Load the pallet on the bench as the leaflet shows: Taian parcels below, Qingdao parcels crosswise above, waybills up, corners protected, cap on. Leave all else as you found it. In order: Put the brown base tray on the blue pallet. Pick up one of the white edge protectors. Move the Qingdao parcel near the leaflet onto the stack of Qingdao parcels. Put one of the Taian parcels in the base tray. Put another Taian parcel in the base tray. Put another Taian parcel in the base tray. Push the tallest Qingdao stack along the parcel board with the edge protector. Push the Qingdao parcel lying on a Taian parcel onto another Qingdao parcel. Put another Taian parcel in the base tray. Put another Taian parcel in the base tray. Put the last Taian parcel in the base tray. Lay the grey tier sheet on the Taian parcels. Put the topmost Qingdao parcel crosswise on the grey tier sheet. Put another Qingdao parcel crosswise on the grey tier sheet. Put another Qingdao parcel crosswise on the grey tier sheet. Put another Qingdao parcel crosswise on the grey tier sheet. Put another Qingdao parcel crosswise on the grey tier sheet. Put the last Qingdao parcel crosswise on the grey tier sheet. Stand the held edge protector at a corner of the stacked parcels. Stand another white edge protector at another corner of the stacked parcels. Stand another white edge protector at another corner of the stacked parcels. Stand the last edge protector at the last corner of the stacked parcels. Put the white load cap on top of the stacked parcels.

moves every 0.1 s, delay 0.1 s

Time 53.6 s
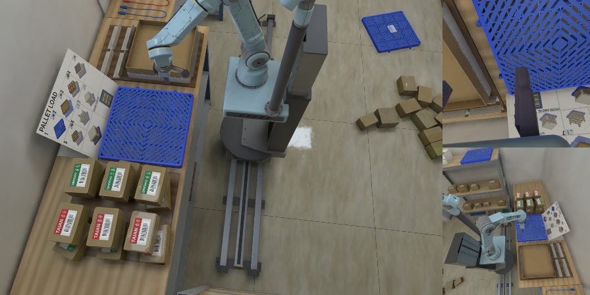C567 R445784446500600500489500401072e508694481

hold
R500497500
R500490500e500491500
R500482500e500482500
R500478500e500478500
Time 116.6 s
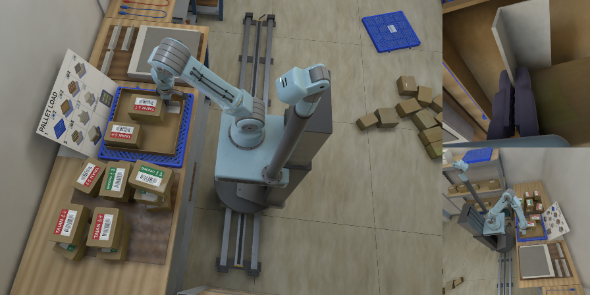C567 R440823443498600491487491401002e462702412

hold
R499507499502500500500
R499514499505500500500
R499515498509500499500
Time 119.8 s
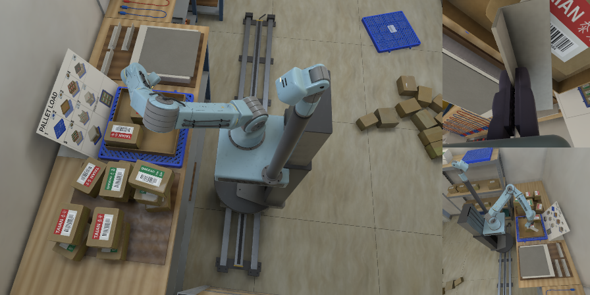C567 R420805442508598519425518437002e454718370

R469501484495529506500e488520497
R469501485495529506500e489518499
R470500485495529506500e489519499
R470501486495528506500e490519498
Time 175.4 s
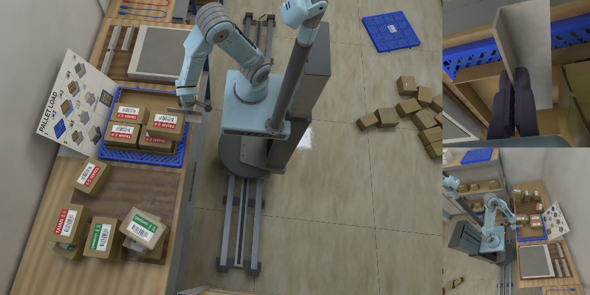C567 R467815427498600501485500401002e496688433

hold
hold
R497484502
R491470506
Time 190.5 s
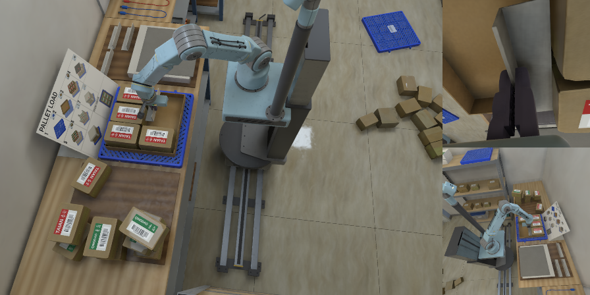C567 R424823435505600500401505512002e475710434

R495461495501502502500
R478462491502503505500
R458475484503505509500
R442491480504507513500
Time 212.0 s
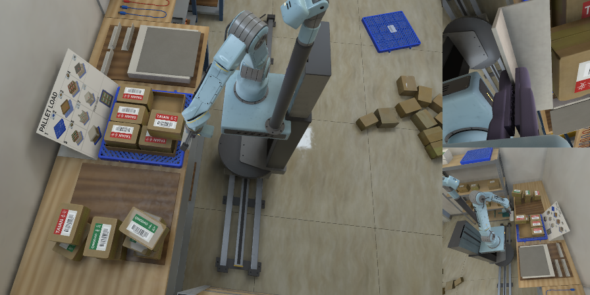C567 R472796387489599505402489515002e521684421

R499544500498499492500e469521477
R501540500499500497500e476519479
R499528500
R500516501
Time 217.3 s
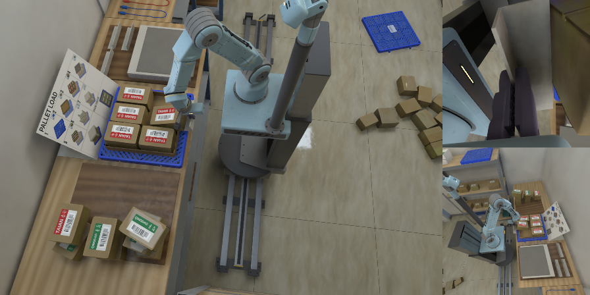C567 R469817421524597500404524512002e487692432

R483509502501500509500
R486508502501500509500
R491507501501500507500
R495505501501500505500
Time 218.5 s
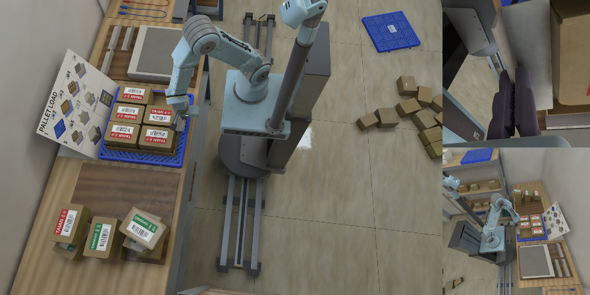C567 R460821422506600503401505512002e487694428

R496473510500482500500
R491480513500476500500
R491489515500474500500
R490495515500473500500
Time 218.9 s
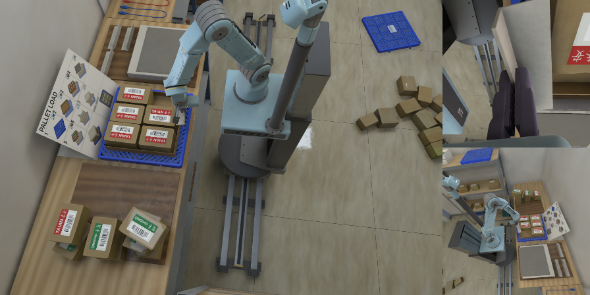C567 R460809426505600503401505488002e495687436

R490497515500472500500
R490498515500473500500
R490499515500473500500
R490500515500472501500
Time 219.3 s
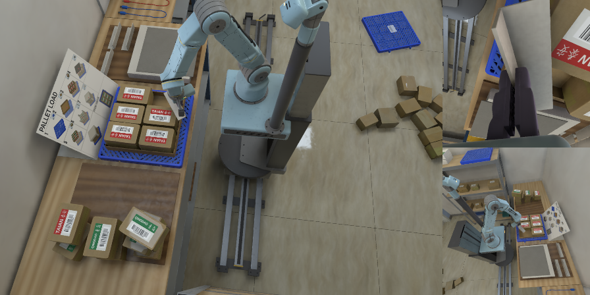C567 R455807432503600504414505449002e494686442

R490500516500471501500
R490500516500471500500
R490500516500471500500
R489500516500470501500
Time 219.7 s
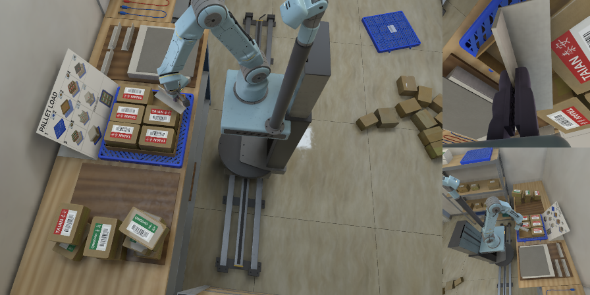C567 R451807439501600505444504417002e491686448

R490502516500471501500
R492510512500478500500
R495518508500485500500
R497524504
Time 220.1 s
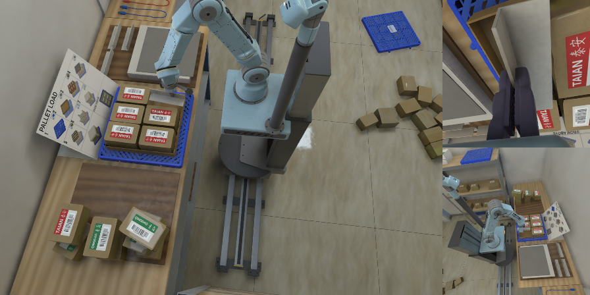C567 R447809445498600504481504402002e487688455

R499525501500498500500
R500517496
R499505493
R500499492
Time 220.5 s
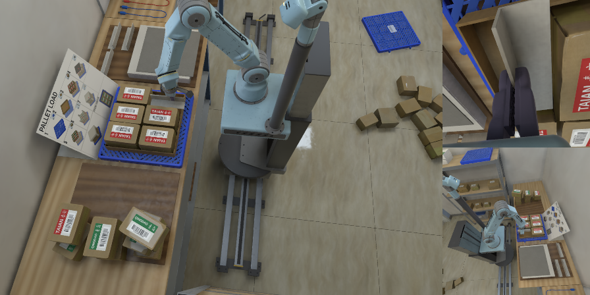C567 R446819446498600504488504401002e479693453

R499500493
R499500495
R500500497
hold
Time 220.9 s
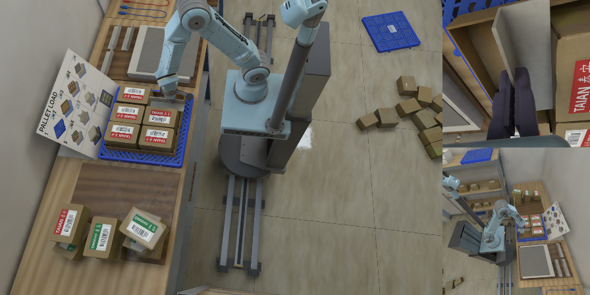C567 R446819443498600504488504401002e479693451

hold
hold
R500486503
R499470505499500500500
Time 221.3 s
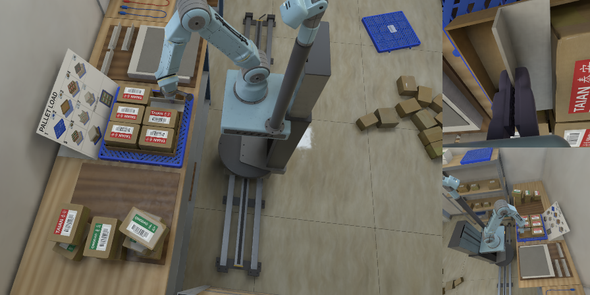C567 R446818443498600504488504401002e479693451

R494456502498500500500
R485450494497500500500
R468461483495500501500
R453477475492500501500
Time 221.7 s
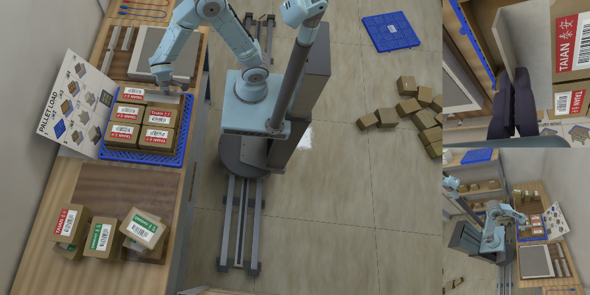C567 R441799442498600500488500401002e491686457

R443491471490501501500e469518507
R443498470490501501500e463523506
R444500471490501502500
R442500470490501502500
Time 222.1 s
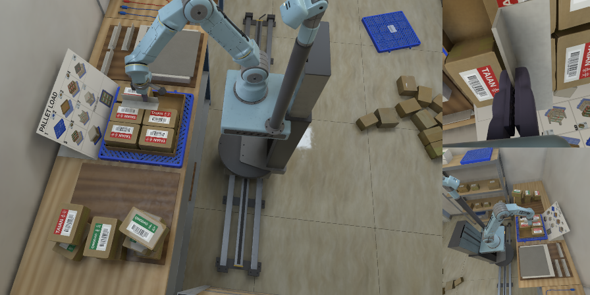C567 R414795428496599485487485402002e476695459

R441501470490501502500
R442501470490501502500
R443501470490501502500
R443500470490501502500
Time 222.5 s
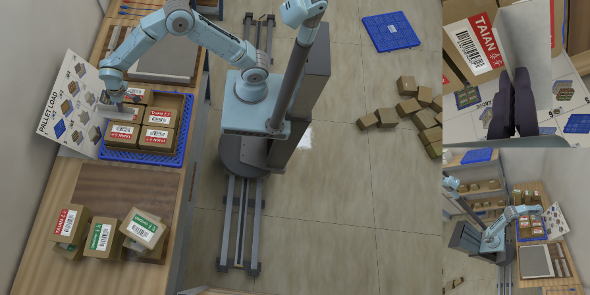C567 R389795415494595471486470406002e460710457

R448501472490501502500
R456501477492500502500
R474501486495500501500
hold
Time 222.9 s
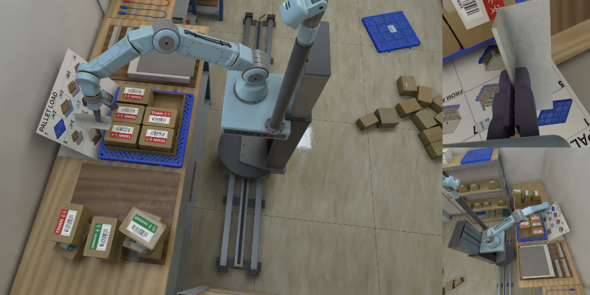C567 R372795406492592461487460409002e450724454

R500500500
hold
B500501500
B500505500
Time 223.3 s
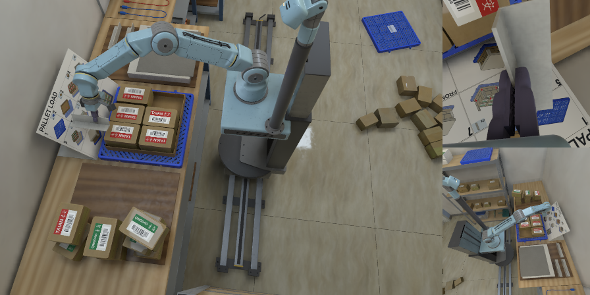C567 R371795405492591460486459410002e449727453

B500511500
B501519500
B501528500
B500535500
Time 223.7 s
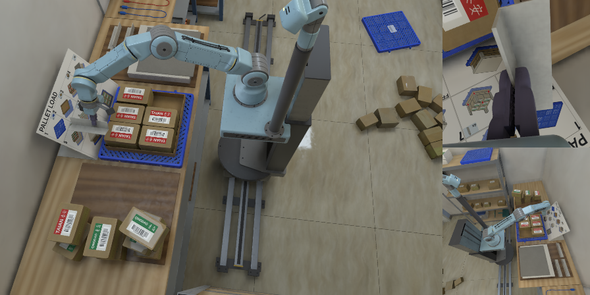C567 R370795398492591460486459410002e448727446

B500542499
B500548499
B501553499
R500500499 B501558500
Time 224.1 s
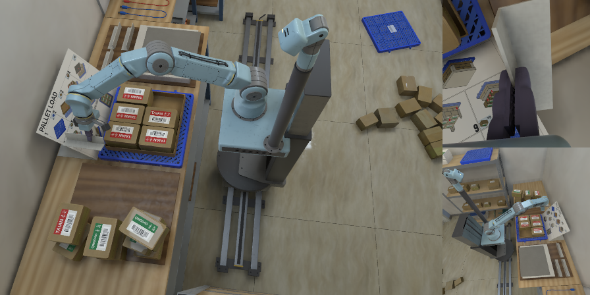C567 R368795377492591460486459410002e445727425

B500563500
B500565500
B501567499
B501569499
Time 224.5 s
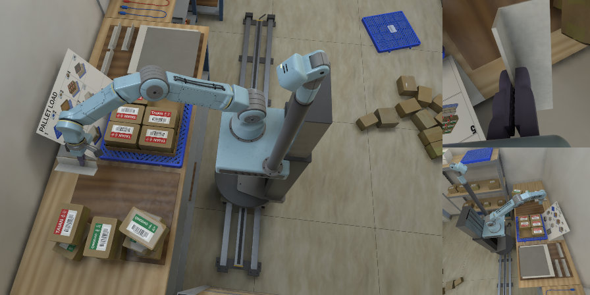C567 R365795353492591460486459410002e443727405

B500568499
B500567499
B501564500
B501563500
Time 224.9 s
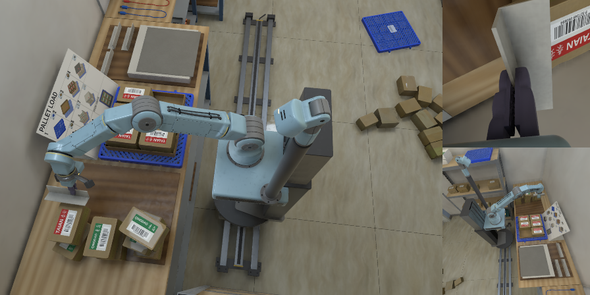C567 R361795321492591460486459410002e439727368

B500558499
B500554499
B500549500
B500543500
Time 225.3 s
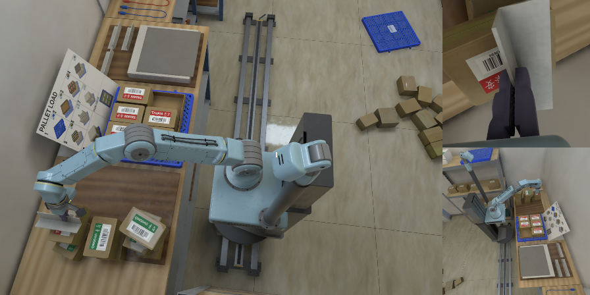C567 R358795299492591460486459410002e437727349

B500536500
B500529499
B500521500
B500513500
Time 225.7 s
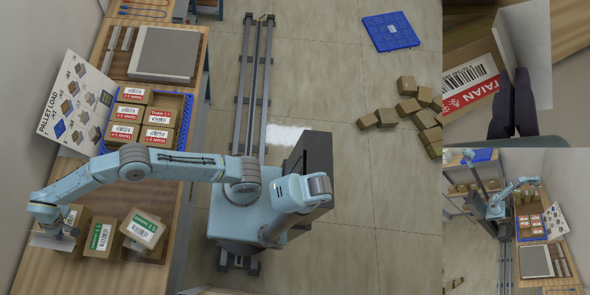C567 R357795285492591460486459410002e435727333

hold
hold
hold
hold
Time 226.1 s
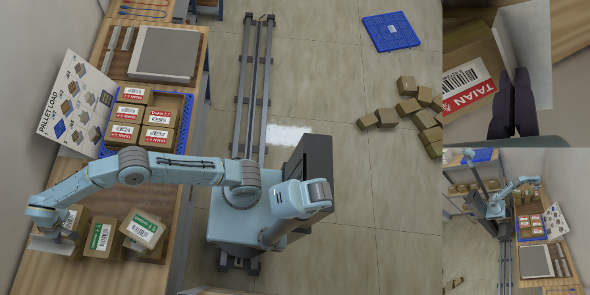C567 R356795283492591460486459410002e435727330

hold
hold
R501507499
R502515499
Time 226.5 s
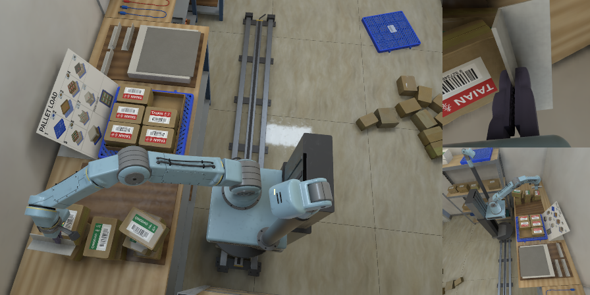C567 R356795283492591460486459410002e435727330

R502518499
R502516500
R500509505500502500500
R499504509500504500500
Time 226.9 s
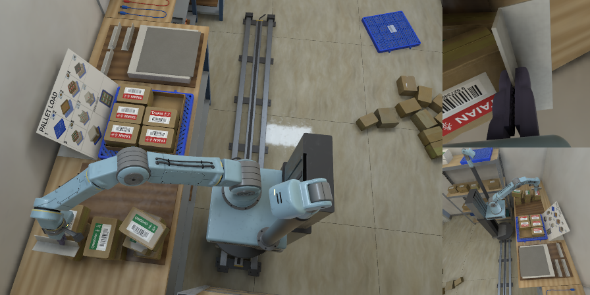C567 R357802282492591460486459410002e434728330

R499500508500504500500
R500498505
R501487504
R504477509502500500500
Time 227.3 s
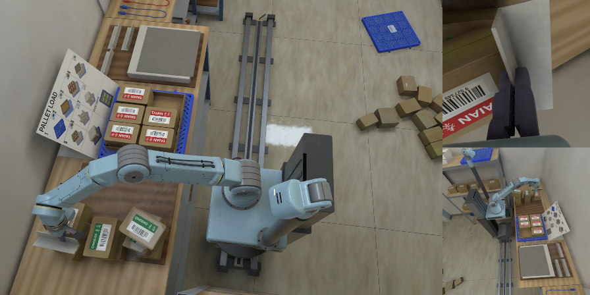C567 R357802285490591460482459411002e434727332

R511483526504500499500
R518496545506500499500
R521503555506500499500
R523503555506500498500
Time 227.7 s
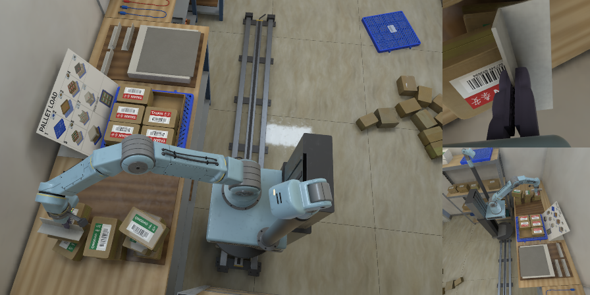C567 R362797299491594466481465408002e439719337

R523504555507500498500
R522504554507500498500
R519503548506500499500
R515503539505500499500
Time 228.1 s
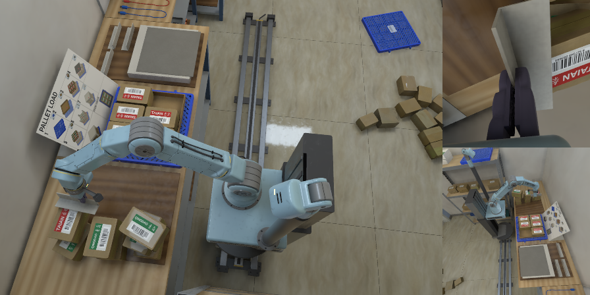C567 R373798325493597476480475405002e448709349

R509502522503500499500
R503500507
hold
hold
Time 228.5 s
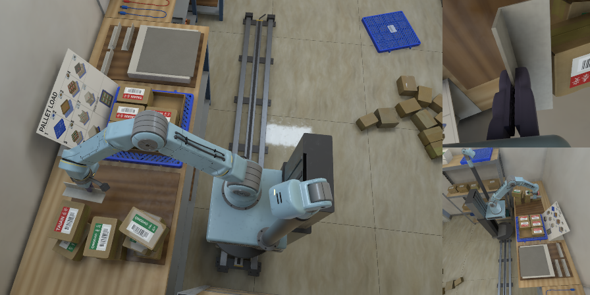C567 R376799331494598479480478404002e449708351

hold
hold
R499514498511499498500
R499528497520499496500
R498539495517499497500
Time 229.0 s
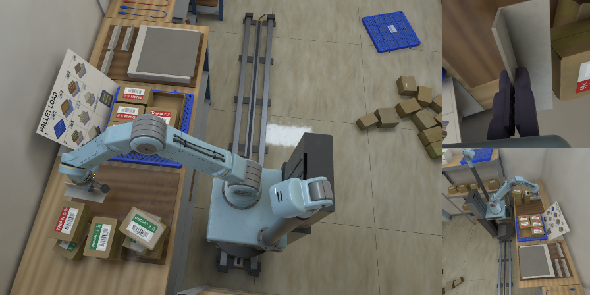C567 R375804330497600493481492402002e446710343

R500544499508500499500
R500538502
R500527500
R500514499
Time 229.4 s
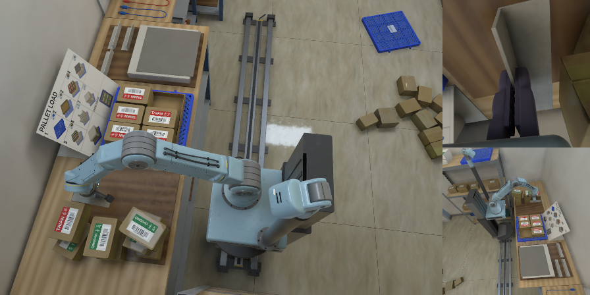C567 R375819331498600500481499402002e441717339

R500505498
R499500493
R497500486
R496500483
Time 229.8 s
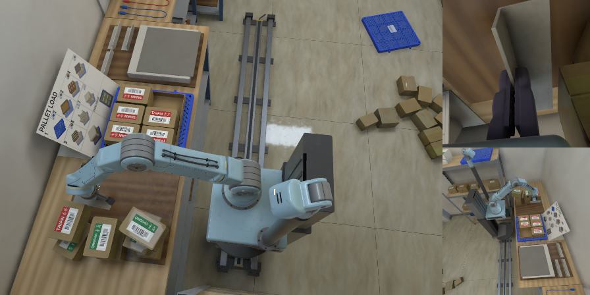C567 R375822327497600500481499402002e439719337

R497500482
R497499484
R497500485e498504494
R498500490e498503497
